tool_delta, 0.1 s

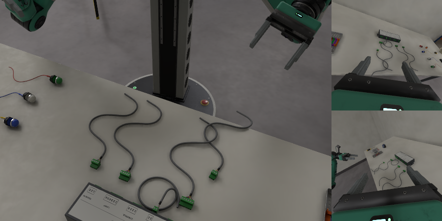R -297 374 726, 67 31 -67, -73 15 -66, 110. L 257 470 641, -61 46 -64, -78 -21 59, 89. Camera 695, 0 72 69, 100 0 0

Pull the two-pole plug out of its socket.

R500500499500500500500 L511503551505489500492
